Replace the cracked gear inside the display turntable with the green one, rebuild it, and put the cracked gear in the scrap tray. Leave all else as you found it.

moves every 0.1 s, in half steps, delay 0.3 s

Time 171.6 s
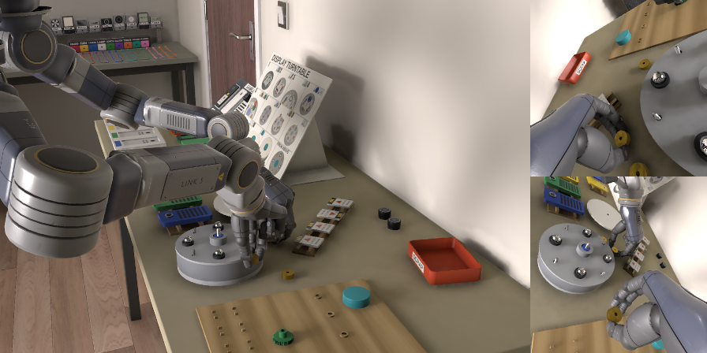C521 R494625485500600500541500591016t515531624i523563625m507562625r490543556l478542551e446558395 L500643543500600500419500559016t514469624i523438625m506438625r489457556l478458551e417590605

R515552489500518500500e503522508
R506566498500506500500
R498556500
R496536500
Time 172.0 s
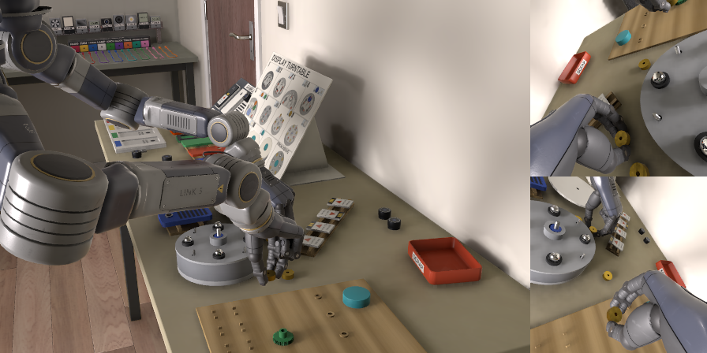C521 R499633480500600500558500581016t515531624i523563625m507562625r490543556l478542551e445561395 L500643543500600500419499559016t514469624i523438625m506438625r489457556l478458551e418590605

R498516500
R498504500
hold
Rt501511497m499497499 Lt503488497
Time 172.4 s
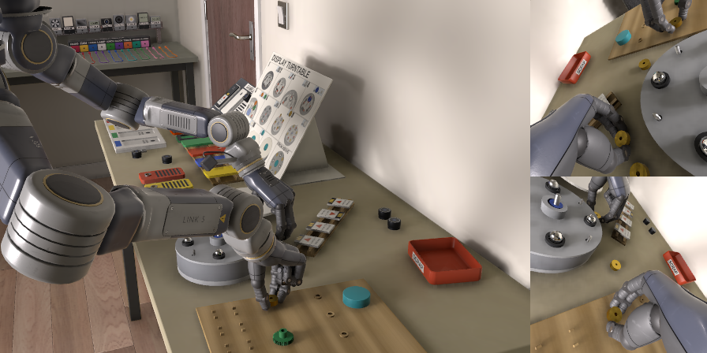C521 R500642480500600500558500581016t515531624i523563625m507562625r490543556l478542551e445566396 L500643543500600501419499559016t514469624i523438625m506438625r489457556l478458551e418590605

Rt501510497 Lt503490497i499506498m500504498
Rt500504499i500497499m500499499 Lt501496499i500502499m500502499
R498500500t500499500i500501500m501501500 L498500500t500501500i500499500m500499500
R498498500t500498500i500502500m501502500 L496498500t500502500i500498500m500498500
R498496500t500497500i500504500m500504500 L496496500t500503500i500497500m500497500
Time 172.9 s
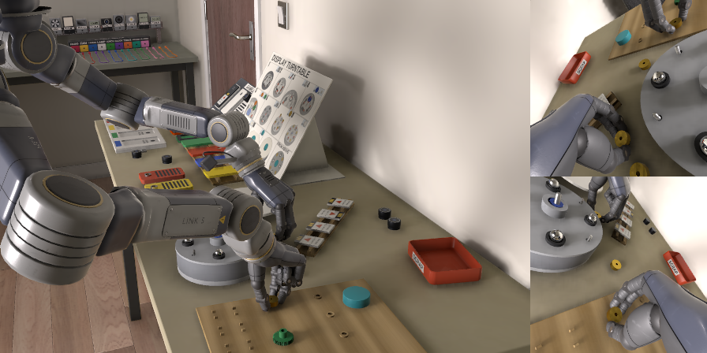C521 R500642480500600500558500581016t515531624i523563625m506562625r490543556l478542551e445566396 L500643543500600501419500559017t515469624i523438625m506438625r489457556l478458551e418590605

R498484502t500496500i500504500m500505500 L498484500t500504500i500496500m500496500
R498468502t500490500i500510500m500511500r500498503l501498502 L498464500t500510500i500490500m500489500r500500503l501502502
R498448500t500482500i500517500m500518500r500497504l500499503e504468494 L498440500t500513500i500488500m500487500r500501504l501502503e511472515
R496430498t500476500i500523500m500523500r500499505l501498506e503456490 L496422498r500502507l501502506e515464517
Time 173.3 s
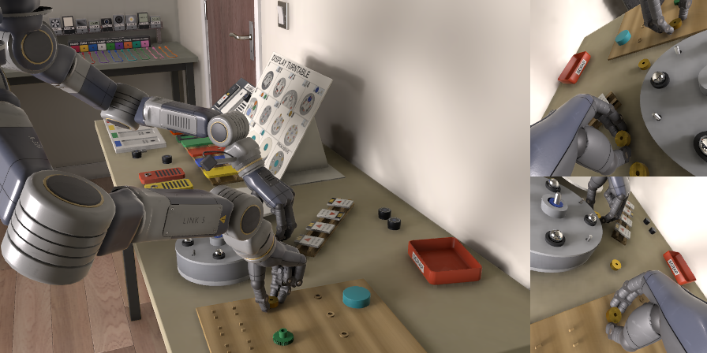C521 R500641480500600500558500581023t515528624i523566625m507566625r490543556l478542551e445566396 L500642543499600501419499559023t514472624i524434625m506434625r489457556l478458551e418589605

R484426499t500474500i500526500m499526500r500499503l500499503e497456486 L485418487t501506500l500501504e513468515
R468432501t500476499i500522500m499524500e491462485 L470428472i500498500r500499504e513476509
R444448500r500500502l500499503e480470479 L450448454m501500500r500500502l500500502e506490504
R422466500i500507499r500500502l501499503e470482476 L433470439r500500502e504504496
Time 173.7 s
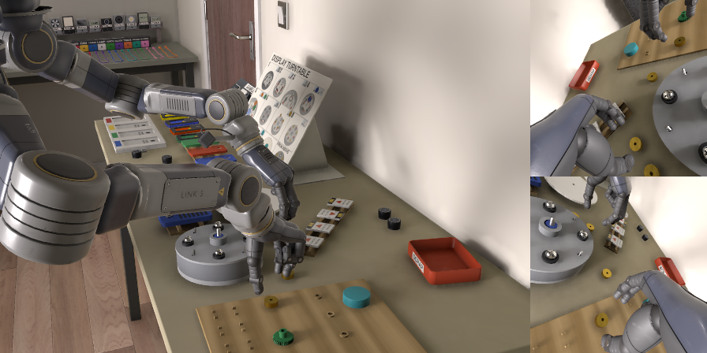C521 R498627480500600500558500581071t515504625i524590626m507590625r490541561l479540556e444557394 L499627541500600500419500559047t514484624i524423625m506422625r490459562l478461556e420583609

R410482501i500503499e466494477 L424488430l501500502e503514490
R410494501r500500502l500500502e464504479 L424498430l501500502e505518484
R426500502r500500502l500500501e471508484 L437506441r500501501e505520482
R448500502t500499500r500500502 L452512456e503518484
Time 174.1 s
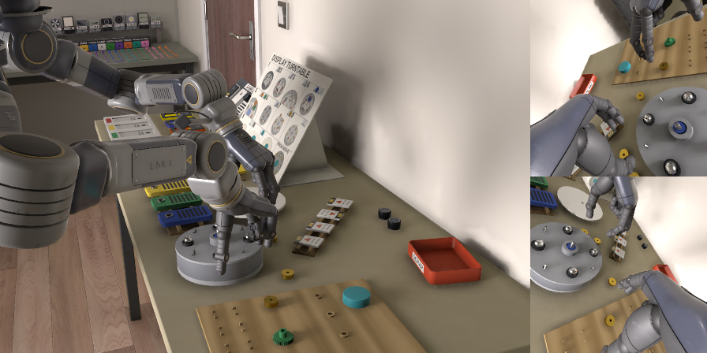C521 R483619480500600500558500581096t515489623i524605624m506606625r490540563l479539558e438553388 L486620529500600500419500559048t515485624i524422625m507422625r490459565l478461558e421583608

R470500502r500500502 L472520474e497518490
L487526491e492514495
L496520500e492508499
Le498502500
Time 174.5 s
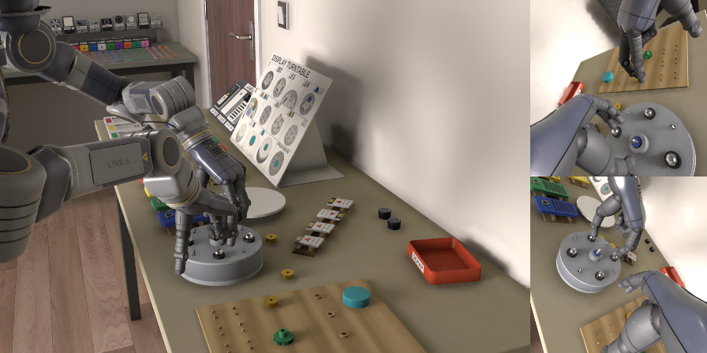C521 R471619481500600500558500581096t515488623i524606624m506606625r490540565l479539559e433554386 L475622519500600501419500559048t515485624i524422625m507422625r490460566l479461560e421587604

hold
hold
hold
hold
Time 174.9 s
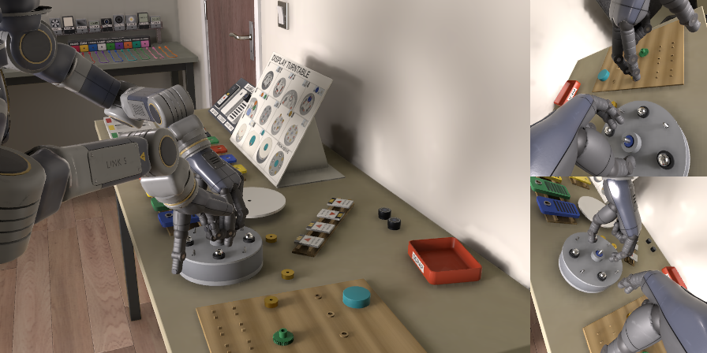C521 R471619481500600500558500581096t515488623i524606624m506606625r490540566l479539559e433554386 L475625519500600500419499559048t515485624i524422625m507422625r490460566l479461560e420588604

hold
Ri498500500m500488500 L498500500
Ri495500500m499462491
Ri493500500m499443468
Ri494500500m500452453
Rm501475459
Ri498500500
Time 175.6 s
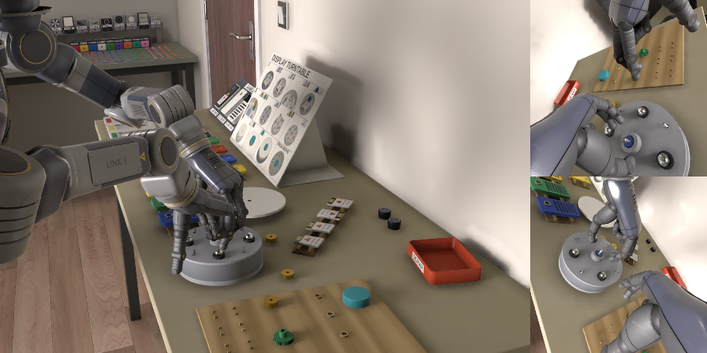C521 R471619481500600500558500581085t515488623i519606624m505568616r490540566l479539559e433554386 L475625519500600501419499559048t515485624i524422625m507422625r490460566l479461560e420588604

Rm501499492
Rm500500498
L498504500t500498500i500501500m500501500
L498516500t500493500i500503500m500503500r500500499l500500499
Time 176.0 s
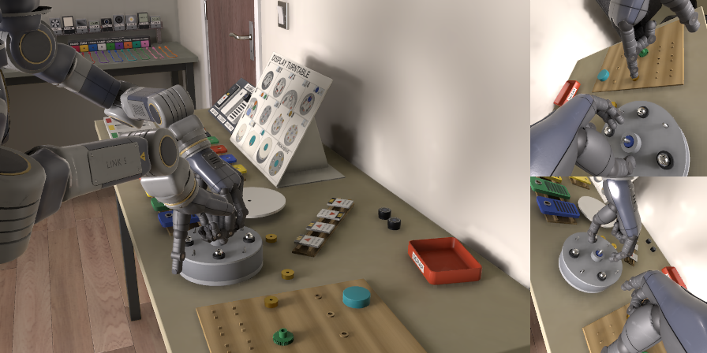C521 R471619481500600500558500581072t515488623i515606624m506544575r490540566l479539559e433554386 L475625519500600501419499559048t515485624i524422625m507422625r490460566l479461560e420588604

L498526502t500498500i500501500m500501500r501500500l501500500
L498526502l501500500
L498518500r500500501l500500501
hold
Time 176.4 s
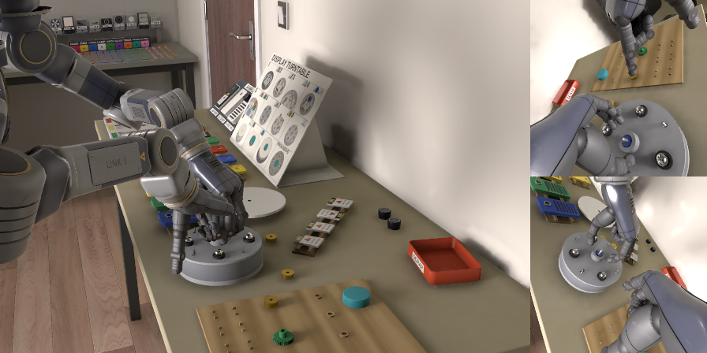C521 R471619481500600500558500581072t515488623i515606624m506544575r490540566l479539559e433554386 L475628519499600501419499559042t515481624i524424625m507424625r490460565l479461559e419590604

Lt500501500
hold
hold
hold
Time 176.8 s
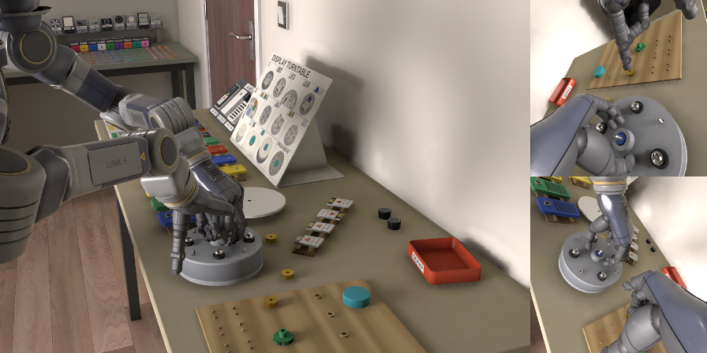C521 R471619481500600500558500581072t515488623i515606624m506544575r490540566l479539559e433554386 L475631519500600501419499559045t515483624i524423625m507423625r490460566l478461560e418591603

hold
L500500502
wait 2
L498498500
hold
Rt500507502i500498501 Lt500498500i500502500m500502500
Rt500515502i500490502 Lt500495500i500504500m500505500
Rt500516501i500489501
Ri500487501 Lt500496500i500504500m500505500
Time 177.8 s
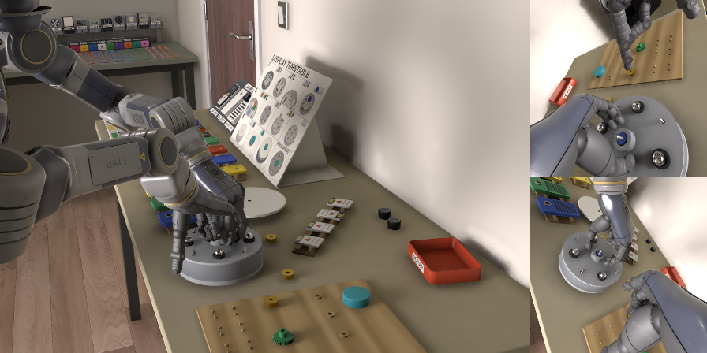C521 R471619481500600500558500581071t515489623i515605624m506544575r490540566l479539559e433554386 L475631519500600501419499559045t515483624i524423625m507423625r490460566l478461560e418591604

Rt500508499i500489500 Lt500497500i500504500m500505500
Rt500512500i500488500 Lt500497500m500505500
Rt500515500i500489500 Lt500497500i500504500m500505500
Rt500513500i500489500 Lt500497500i500503500m500505500
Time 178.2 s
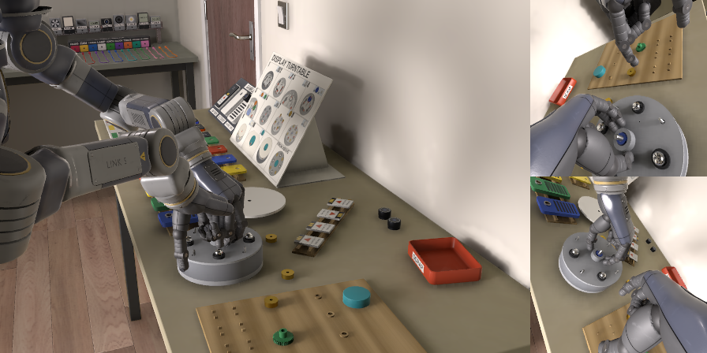C521 R471619481500600500558500581047t515505624i515590626m506544575r490540566l479539559e433554386 L475631519500600501419499559034t515478624i524428625m507429625r490460566l478461560e418591604

Rt500510500i499488500 Lt500496500i500504500m500505500
Rt500508500i499488500 Lt500501500i500504500m499500500
Rt500508500i500489500 Lm500499500
Rt501504499i501493499m500500499r500500499 Lt500491498m500505498r500500499l500500499
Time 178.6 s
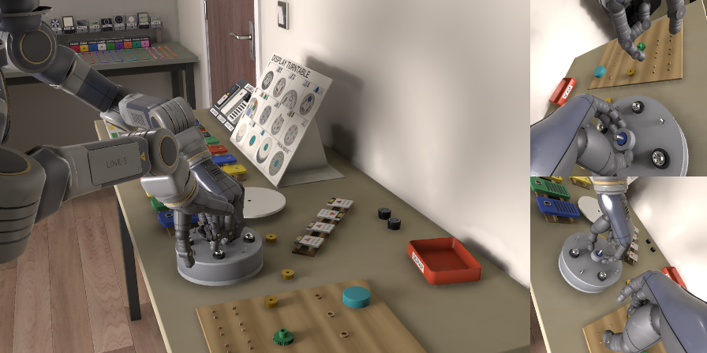C521 R471619481500600500558500581024t515520624i515576626m506544574r490540566l479539559e433554386 L475631519500600500419499559028t515476624i524432625m507434626r490460566l478461560e418591604

Rt501500500i500497500m501500500r499500500 Lt502479495i499506498m500510496r500500497l501500497
Rt500503499i500495499m500500499 Li499507498
Rt501514497i502485496m500500498r500500498l500501498 Lt502478494i499510497m499511496r500500497
Rt500501500i500499500m499500500r501500500l501500500 Lr500500497l501499497
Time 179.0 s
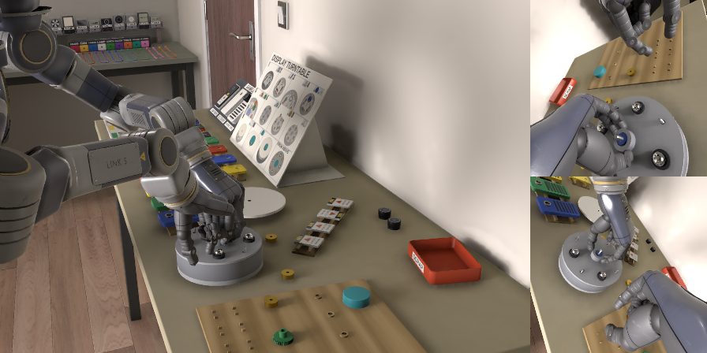C521 R471619481500600500558500581013t515527624i516566625m506544574r490540566l479539559e433554386 L475631519500600501419499559026t515475624i524434625m507435625r490460565l478461559e418591604

Rt500508498i501492498m500500499r500500499l500500499 Lt501480494
Rt499494502i498508502m500500502r500500501l500500501 L498492500r500500497
Rm500500501l500500501 L498482500i498509497r500500497l500500498
L498470500
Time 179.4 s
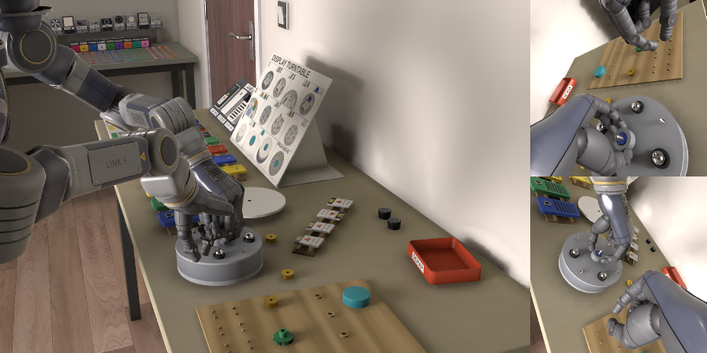C521 R471619481500600500558500581004t516532623i516559624m506544573r490540565l479539559e433554386 L475631519500600501419499559024t515474624i524434625m506435625r490460562l479460555e418591604

L498462500r500499497l500500498
L498454502t502477493i498511497m500512495l500499498e517478507
Ri500501500 L498452504t502474491i498512496m500514494e517476511
L504460522t503471489i498514495m499515493r500499499e505478516
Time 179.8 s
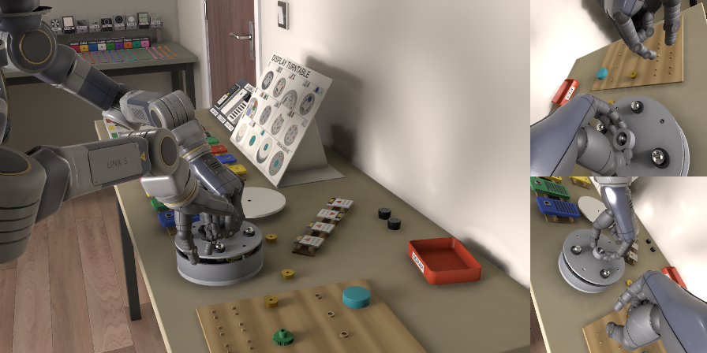C521 R471619481500600500558500581010t515529624i515564625m506544574r490540566l479539560e433554386 L475625519500600500419500559024t515474624i523434625m506435625r490460559l479460553e420589604

L507470542l500499499e486482525
L513482567r499499499e465484537
L517492585t502472490r499499499e451488540
L518496595e445488540
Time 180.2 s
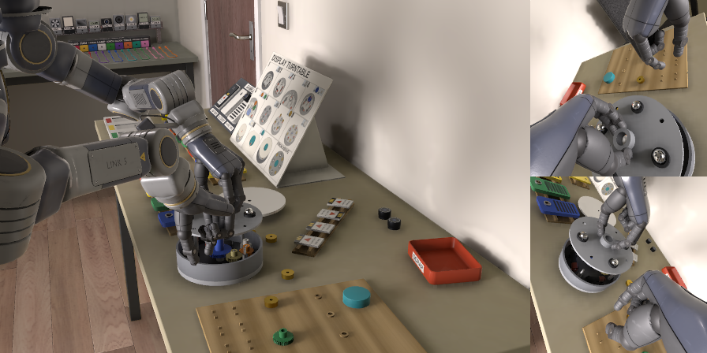C521 R471619481500600500558500581010t515529625i515564625m506544574r490540566l479539560e433554386 L476617524500600501419499559024t515473624i523434625m505435625r490459557l478459552e420584607

L520498597e447488534
L520498597e452488528
L520498597e456488524
L520498597e463488519
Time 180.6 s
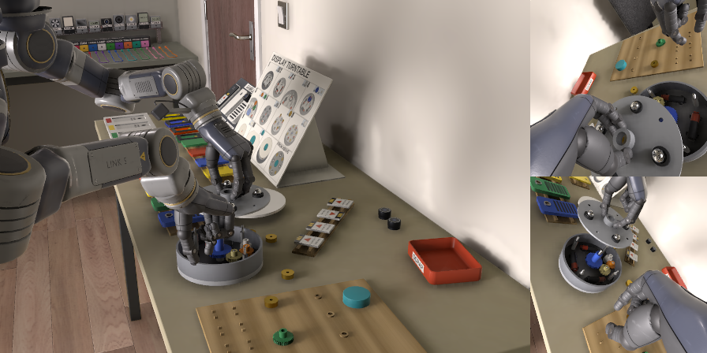C521 R471619481500600500558500581010t515529625i515564625m506544574r490540566l479539560e433554386 L481616544500600500419500559024t516473624i523434625m505435625r490458556l478458551e409582616

L520498597e469488516
L519500593e477490512
L519504587e483494507
L513516567t501472490i499514496r500499499e488502503
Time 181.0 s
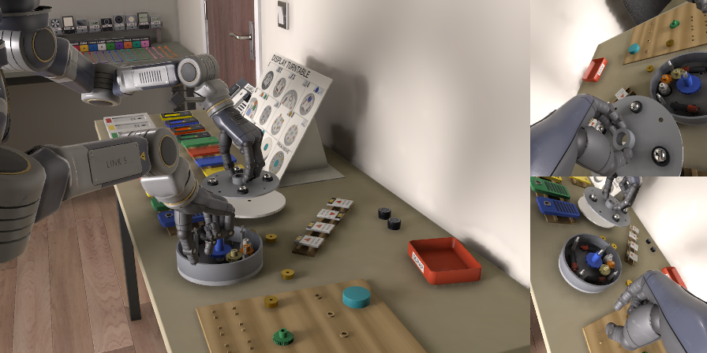C521 R471619481500600500558500581010t515529625i515564625m506544574r490540566l479539560e433554386 L486616565500600500419500559024t516473624i523434625m505435625r490458556l478458551e400579620

L508526546e492510499
L504542522e493518492
L500556506e493524487
L498558500e493526487
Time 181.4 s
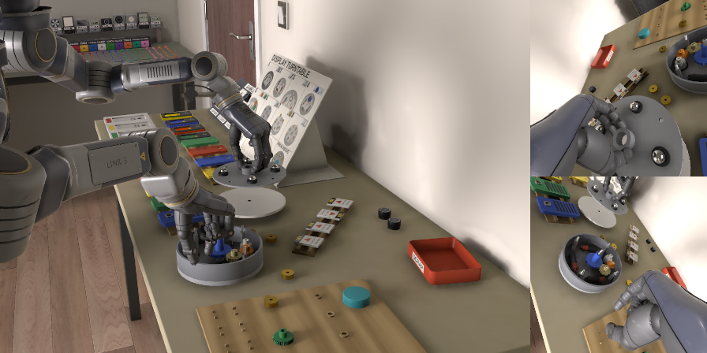C521 R471619481500600500558500581010t515529625i515564625m506544574r490540566l479539560e433554386 L490620580500600500419500559024t515473624i524434625m505435625r490457556l478458551e397580621

L498550498e495522488
L498534498e497516490
L498520498e498510494
L498510498e500504498
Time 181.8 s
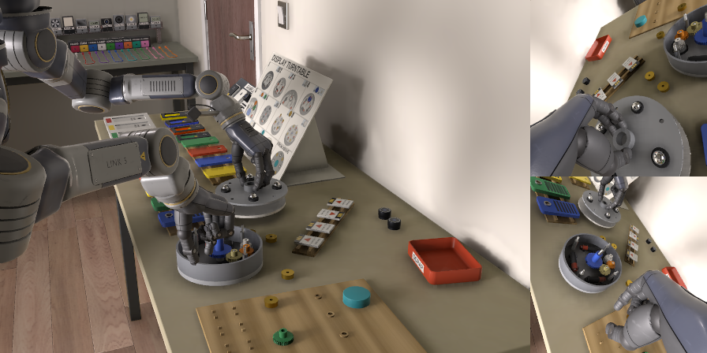C521 R471619481500600500558500581010t515529625i515564625m506544574r490540566l479539560e433554386 L490632581500600500419500559024t515473624i524434625m505435625r490457556l478458551e396585618

L498502500
hold
hold
R505500518500496500500
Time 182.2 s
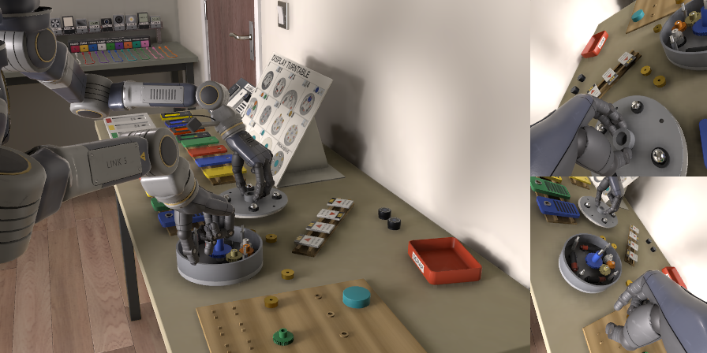C521 R471619481500600500558500581010t515529625i515564625m506544574r490540566l479539560e433554386 L490636581500600500419500559024t515473624i524434625m505435625r490457556l478458551e396586617

R513500541500492500500
R523500566500486500500
R531500584500482500500
R533502592500482500500e586502577
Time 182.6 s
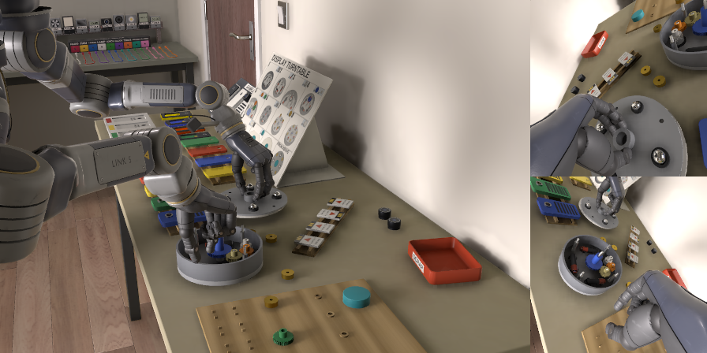C521 R473619485500600500556500583010t515529625i515564625m506544574r490540566l479539560e438555389 L490635581500600500419499559024t515473624i524434625m505435625r490457556l478458551e396586617

R531506590500482500500
R526516574502484498500 Lt500472490
R518528555502488498500
R508534527
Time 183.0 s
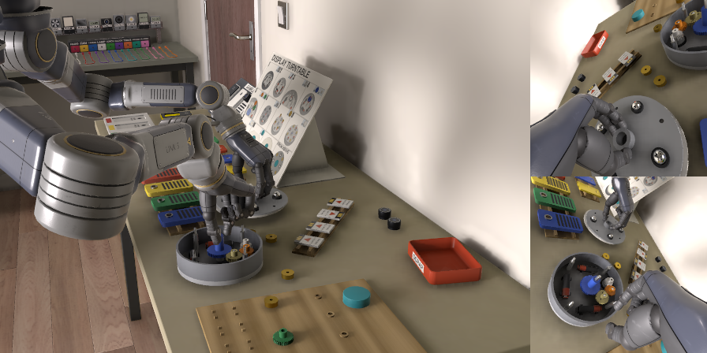C521 R481620504499600499544501590010t515529625i515564625m506544574r490540566l479539560e456556404 L490636581500600500419499559024t515473624i524434625m505435625r490457556l478458551e396586617

R501534508
R498522498
hold
hold
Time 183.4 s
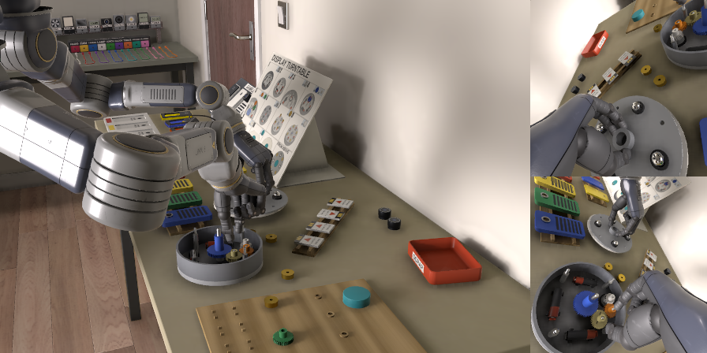C521 R483627512500600500539501592010t515529625i515564625m506544574r490540566l479539560e460562412 L490636581500600500419500559024t513473624i524435625m505435625r490457556l478458551e395586617

Lt503472490
R498500500
R496508502
R494518506
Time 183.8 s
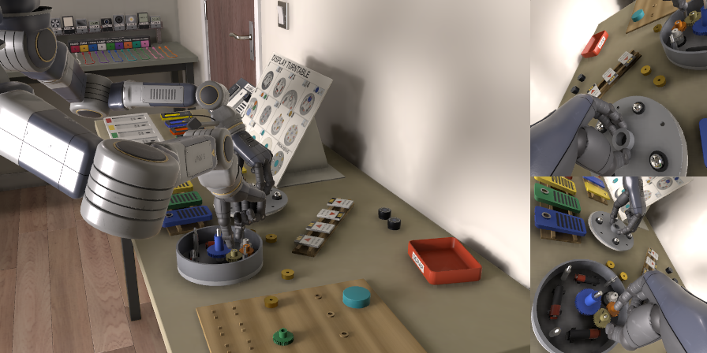C521 R483628512500600500539500592010t515529625i515564625m506544574r490540566l479539560e460562412 L490636581500600500419500559024t513473624i524435625m505435625r490457556l478458551e395586617

R494524504e503510510
R496524502
R498520500
R498516498 Lt504472490
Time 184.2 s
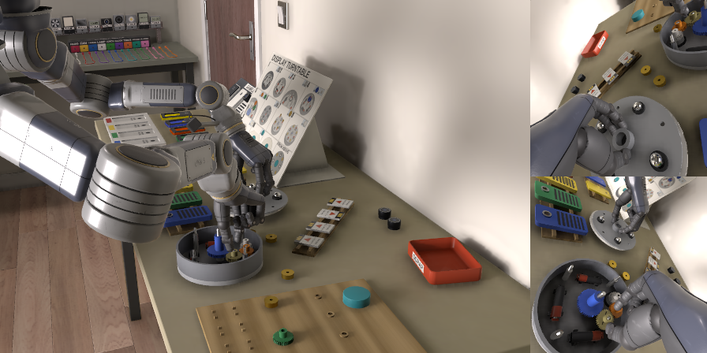C521 R483632513500600500539500592010t515529625i515564625m506544574r490540566l479539560e460564413 L490636581500600500419500559024t513473624i524435625m505435625r490457556l478458551e395586617

hold
R498502498
hold
hold
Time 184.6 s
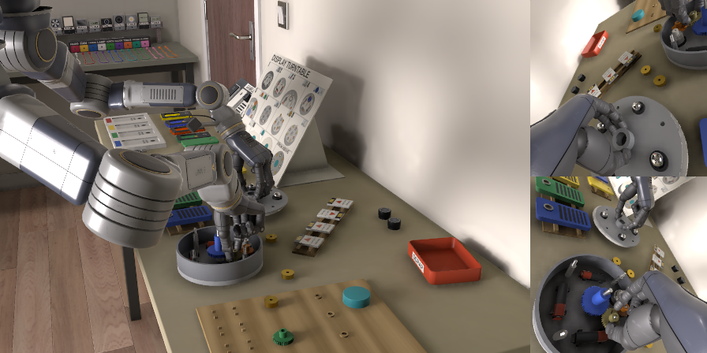C521 R483635513500600500539500592010t515529625i515564625m506544574r490540566l479539560e460566414 L490636581500600500419500559024t514473624i524435625m505435625r490457556l478458551e395586617

hold
Rt500506500i500497501
hold
Rt500506500i500496500
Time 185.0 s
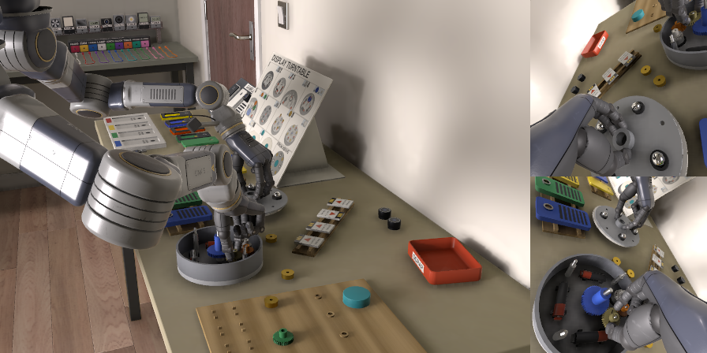C521 R483635513500600500539500592010t515529625i515564625m506544574r490540566l479539560e460566414 L490636581500600500419500559024t514473624i524435625m505435625r490457556l478458551e395586617

Rt500506500i501493500
Rt500500499i501493500 Lt504471490i497514495m501515494
Ri501494500
Rt501505498i501495498
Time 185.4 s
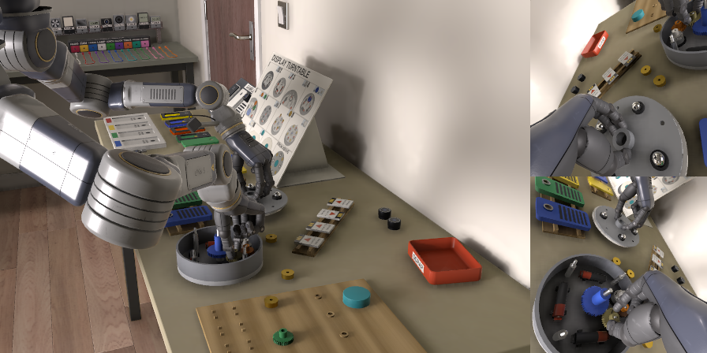C521 R483635513500600500539500592003t515534625i515560626m506544574r490540566l479539560e460566414 L490636581500600500419500559024t514473624i524435625m505435625r490457556l478458551e395586617

Rt501511498i501491497m500500498r500500499l500500499
Rt501516496i502487495m500500497r500500497l501500497
Rt501517495i502485494
R498498498m500500497r500500497
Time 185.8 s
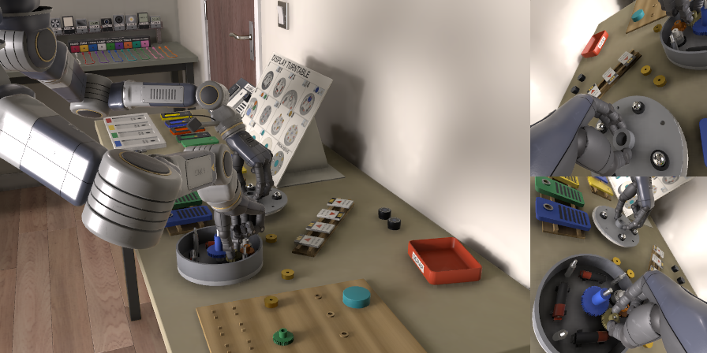C521 R483635513500600500539500592003t515533625i516558626m506544574r490540566l479539560e460566414 L490636581500600500419500559024t515474624i523435625m507435625r490457556l478458551e395586617

R500492498m500500497r500500497l501500497
R500488498t501514496i502487495m500500497
R498484498t501510497i502491497m500500497r500500497
R498478498t501509498i502492498m500500497r500500497l500501498
